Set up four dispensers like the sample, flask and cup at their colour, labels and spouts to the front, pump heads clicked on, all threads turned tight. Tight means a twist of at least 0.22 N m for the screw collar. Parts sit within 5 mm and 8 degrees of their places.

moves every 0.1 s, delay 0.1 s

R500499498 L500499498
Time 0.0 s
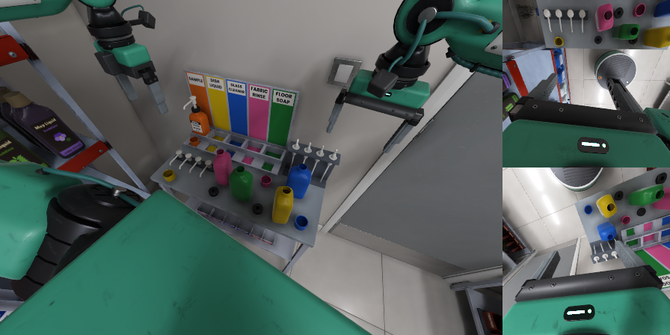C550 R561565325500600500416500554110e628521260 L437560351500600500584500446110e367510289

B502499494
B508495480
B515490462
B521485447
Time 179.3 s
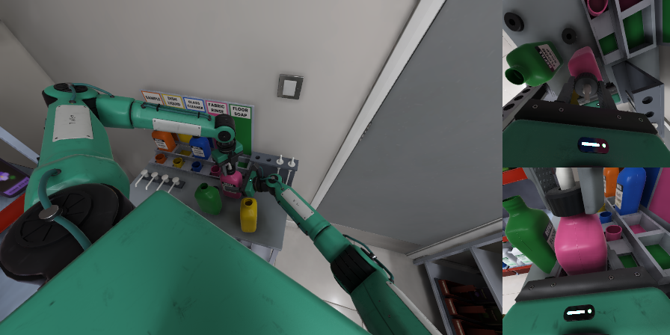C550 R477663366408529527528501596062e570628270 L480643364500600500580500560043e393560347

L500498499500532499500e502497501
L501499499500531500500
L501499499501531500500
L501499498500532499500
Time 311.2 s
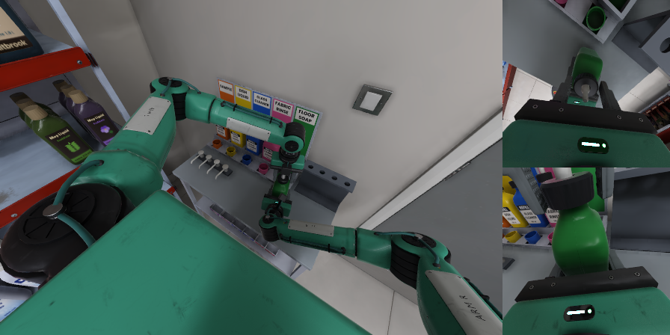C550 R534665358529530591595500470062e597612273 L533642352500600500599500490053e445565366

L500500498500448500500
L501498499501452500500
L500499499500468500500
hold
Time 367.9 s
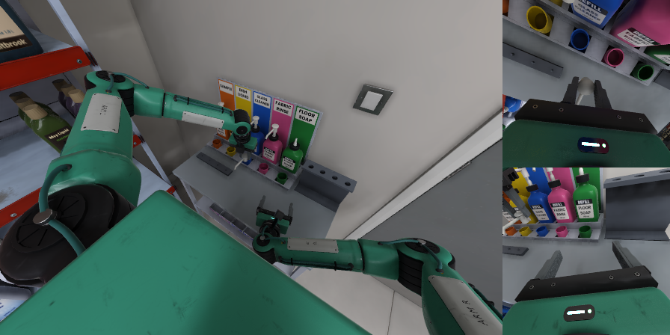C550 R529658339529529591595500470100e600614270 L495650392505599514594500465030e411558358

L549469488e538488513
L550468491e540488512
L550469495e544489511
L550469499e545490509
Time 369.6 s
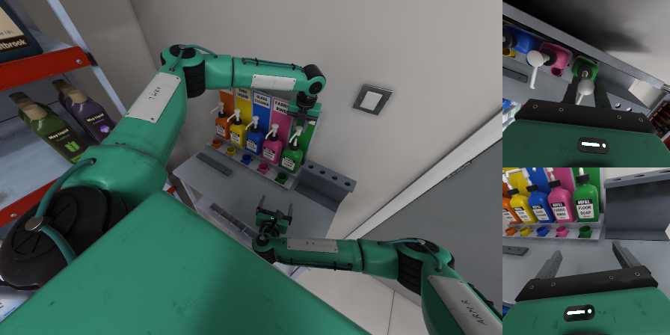C550 R528657339529529591595500470100e599614270 L551616398506599514593500464030e460546366

L500506498
L499512498499500500500
L499514499
L499510499e503504500
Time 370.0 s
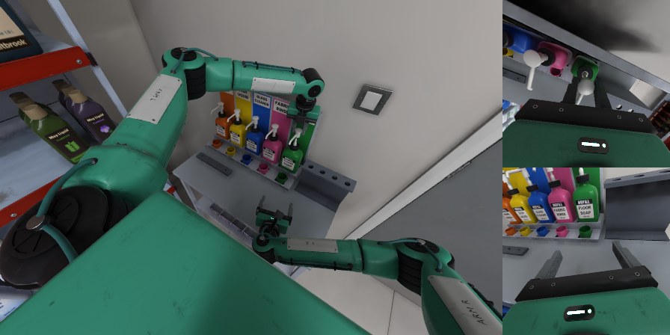C550 R528657339529529591595500470100e599614270 L551619398506599513593499464030e460548366

L500506499
L501502499
L501502500
L501502500
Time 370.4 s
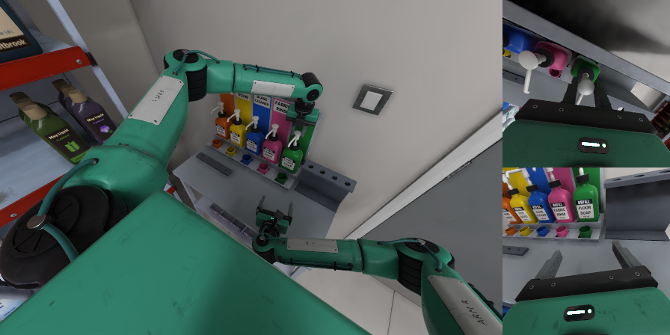C550 R528657339529529591595500470100e599614270 L551622398506599513593499464030e460549366

L500504499
L500505498
hold
hold
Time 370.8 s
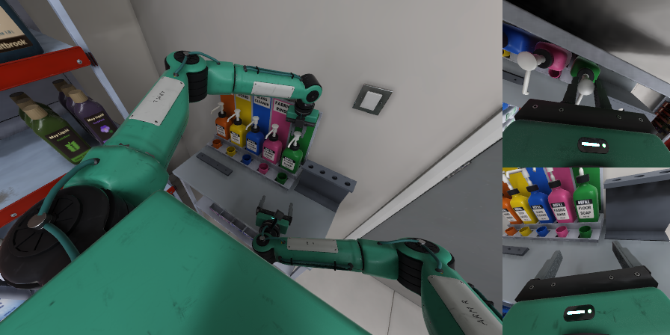C550 R528657339529529591595500470100e600614271 L551623399506599513593499464030e461550367

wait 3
L500493498
L500483498
L500478499
L500482498
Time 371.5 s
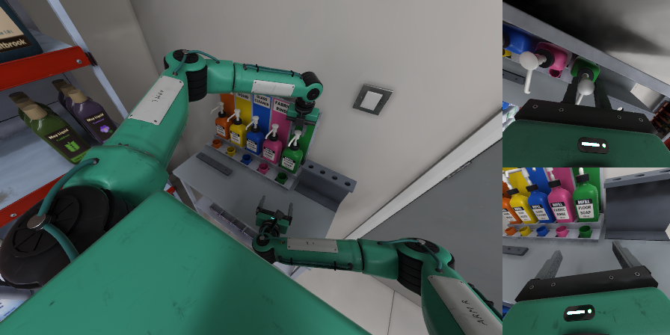C550 R528658339529530591595500470100e599614270 L551621398506599513593499464030e460548366

L500489498
L501494498
hold
hold
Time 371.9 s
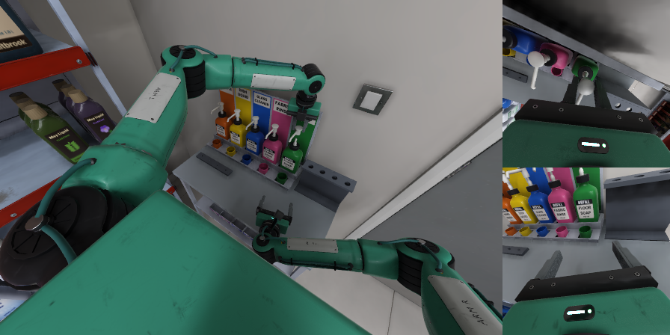C550 R528657339529529591595500470100e599614270 L551615398506599513593499464030e460546366

hold
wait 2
L499507498
L499514498e502505500
L499516498
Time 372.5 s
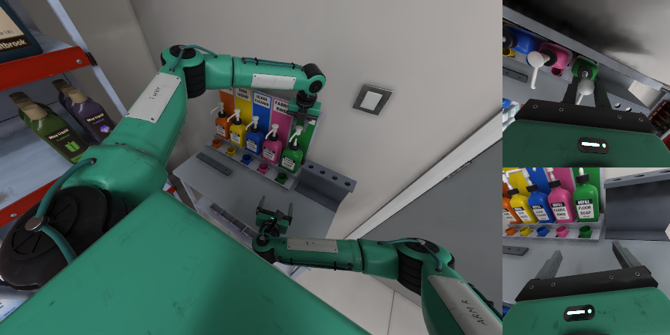C550 R528657339529529591595500470100e599614270 L551616398506599513593499464030e460547366

L500510499
L500506499
L501503500
L501503500
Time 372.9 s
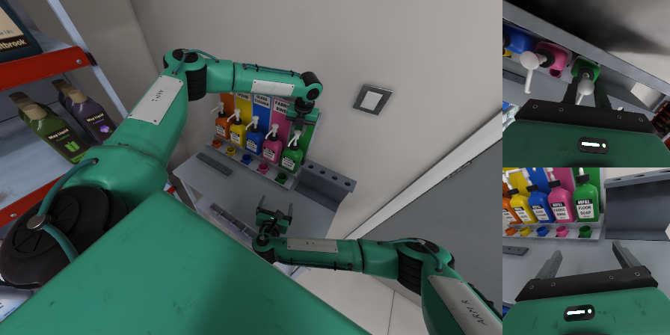C550 R528657339529529591595500470100e599614270 L551621398506599513593499464030e460549366

L501503500
L500503499
L500505498
L499505498
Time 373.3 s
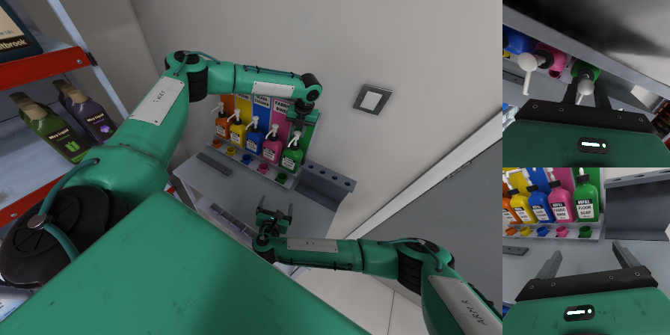C550 R528657339529529591595500470100e599614270 L551623399506599513593499464030e461549366

L500505499
hold
hold
hold
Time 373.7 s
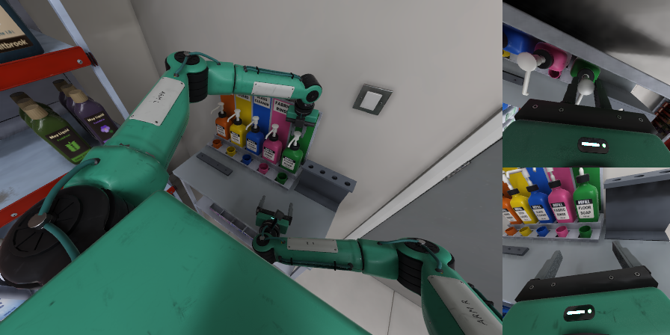C550 R528657339529529591595500470100e600614271 L552623399506599513593499464030e461550367

L499494498
L499484498
L500479499
L500481498
L500488498
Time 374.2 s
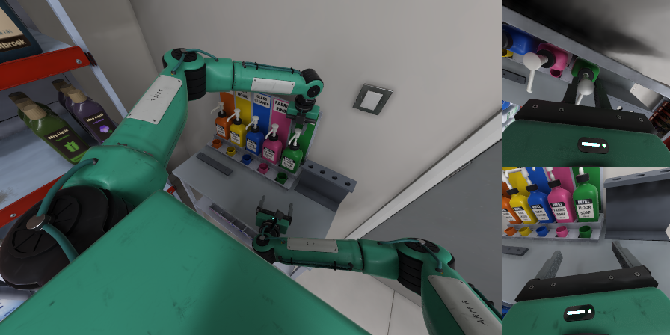C550 R528657339529530591595500470100e599614270 L551618399506599513593499464030e460548366

L500494498
hold
L501498499
hold
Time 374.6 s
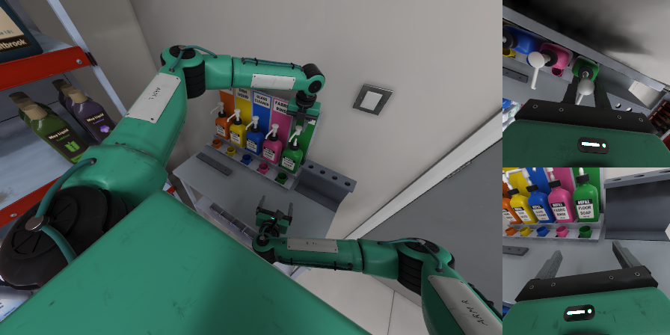C550 R528657339529529591595500470100e599614270 L551616399506599513593499464030e460547366

hold
L500499498
hold
hold
L500506496e503502500
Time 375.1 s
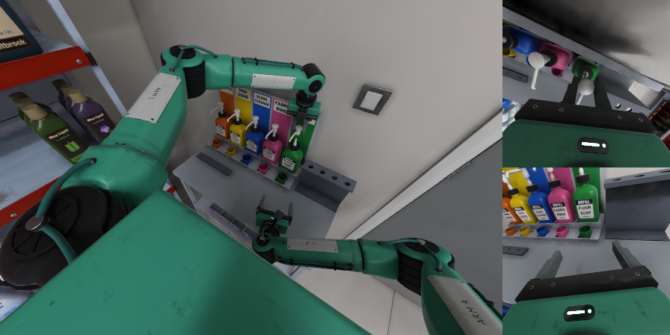C550 R528657339529529591595500470100e599614270 L551616399506599513593499464030e460547366

L499512494e501504500
L499512495e501504500
L499509497
L500505499
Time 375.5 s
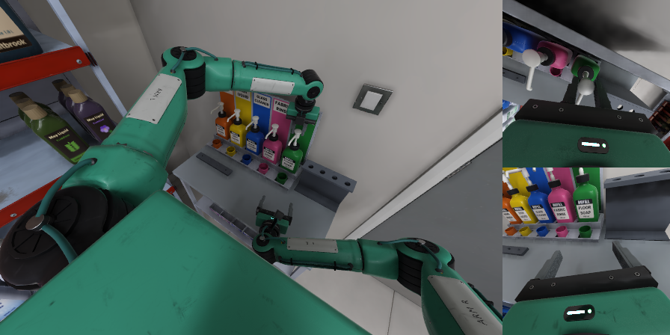C550 R528658339529529591595500470100e599614270 L551620398506599513593499464030e460547366

L501504499
L501502500
L501502500
L500503500
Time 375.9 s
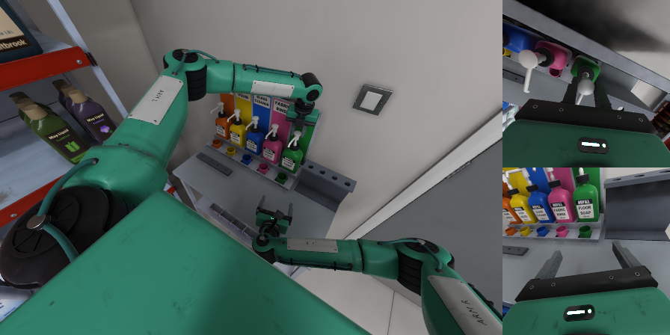C550 R528658339529529591595500470100e599614270 L551622398506599513593499464030e460549366

L500504498
hold
hold
hold
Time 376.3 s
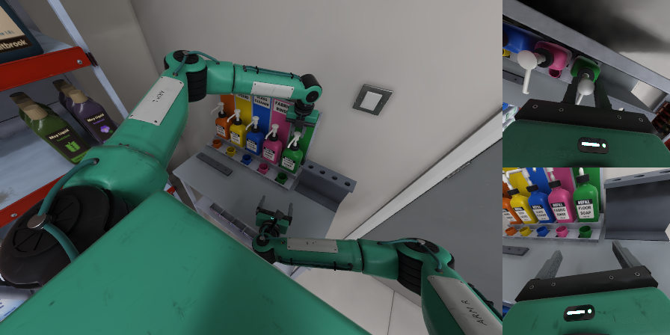C550 R528658339529529591595500470100e599614270 L551623398506599513593499464030e460549366

hold
L500502498
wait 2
L500505498
L500509498
L500511497
L500513497
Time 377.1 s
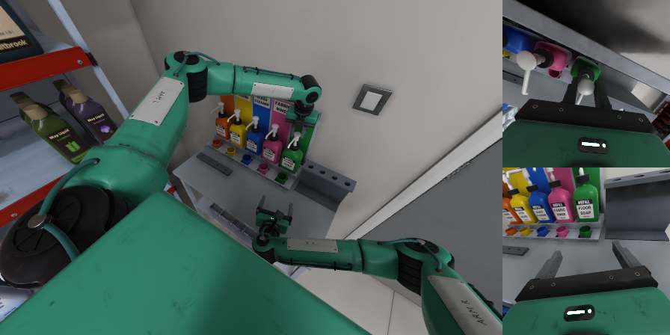C550 R528658339529529591595500470100e599614271 L551624399506599514593499464030e461550367

L500514497499500500500
L500516497
L500518497
L500519497
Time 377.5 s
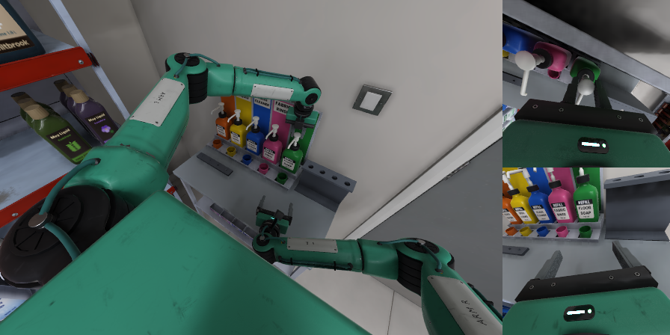C550 R529658339529529591595500470100e600614271 L552624399507599514594499465030e461551367

L500519497
L500515497
L500508497
L500502497
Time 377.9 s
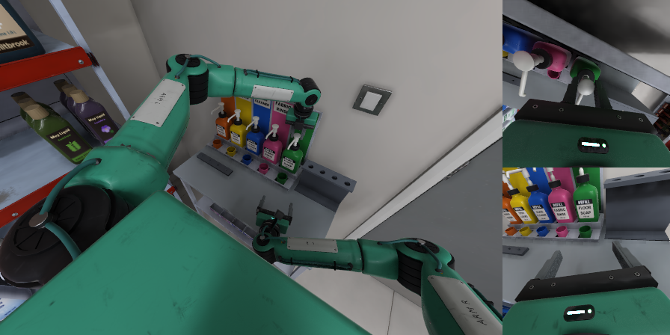C550 R529658339529529591595500470100e600614271 L552625399506599514594499465030e461551367

L500498497
L500495497
L500494497
hold
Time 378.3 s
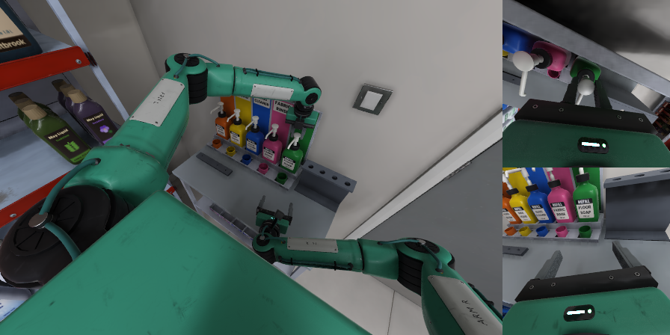C550 R528658339529530591595500470100e599614270 L551625398506599513594499465030e460551366

hold
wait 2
L500498498
L500498498
hold
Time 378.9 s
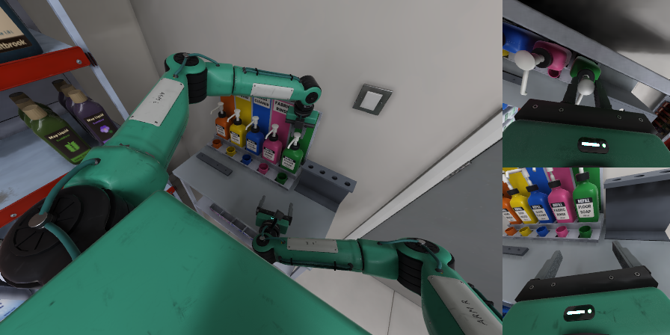C550 R528658339529529591595500470100e599614270 L551624398506599513593499465030e460550366

hold
L500501499
L499503500500500500522
hold
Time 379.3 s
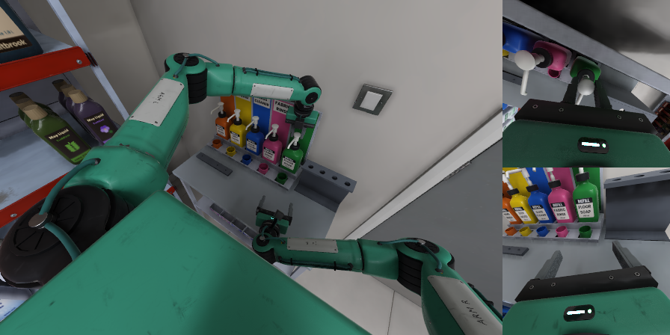C550 R528658339529529591595500470100e599614270 L551625398506599513593499465031e460551366

hold
hold
hold
L500498498
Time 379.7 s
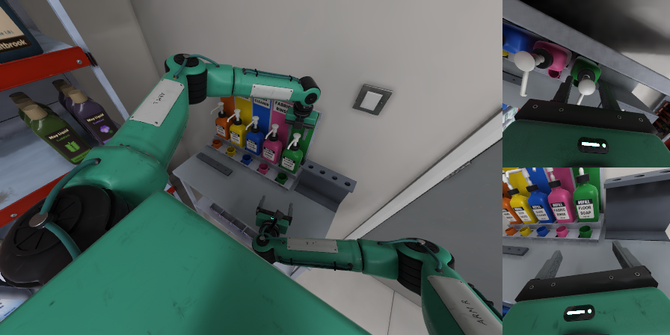C550 R528658339529529591595500470100e599614270 L551625398506599513593499465052e460551366

L500494498500500500518
L499484497e500490499
L497474494
L492472487
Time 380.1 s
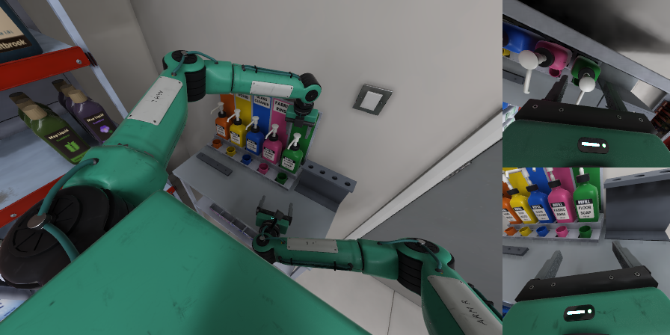C550 R528658338529530591595500470100e599614270 L550621398506599513593499464070e460549366

L487476480
L481483471
L476488463
L474490461e474492498
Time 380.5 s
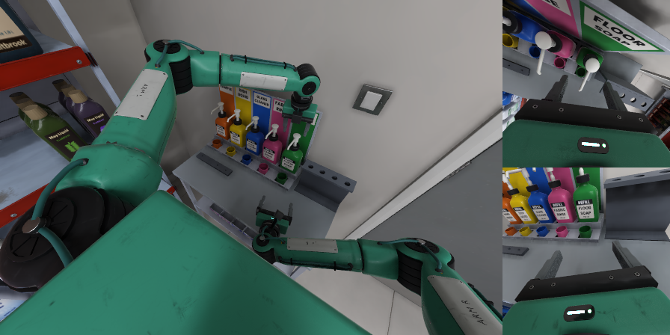C550 R528658339529529591595500470100e599614270 L544613389506599513593499464070e452544366

L476491463e476491497
L481493469
L486495477
L493496488
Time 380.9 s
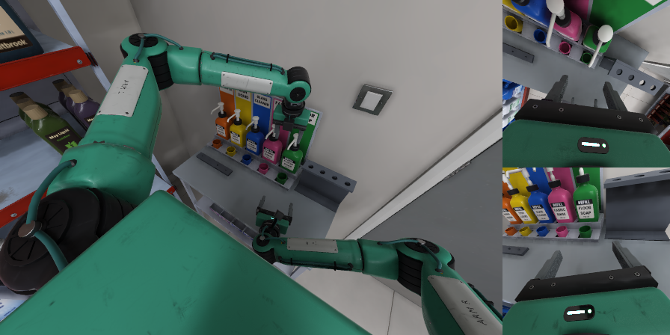C550 R528658339529529591595500470100e600614270 L535609375506599513593499465070e441540365

L498498495
hold
hold
hold
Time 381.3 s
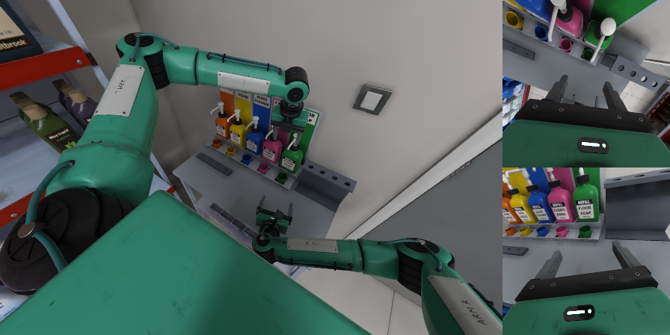C550 R528658339529529591595500470100e599614270 L534609373506599513593499465070e439540364

hold
hold
hold
hold
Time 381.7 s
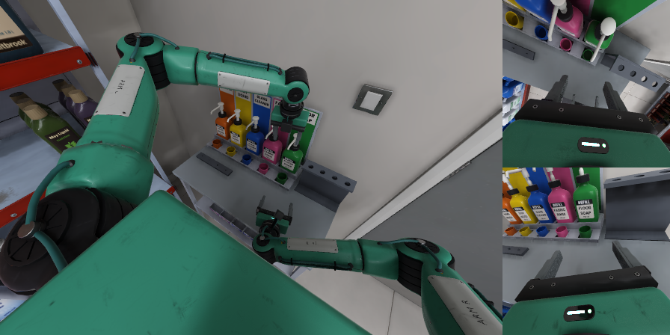C550 R528658339529529591595500470100e600614270 L534609373506599513593499465070e439540364

done
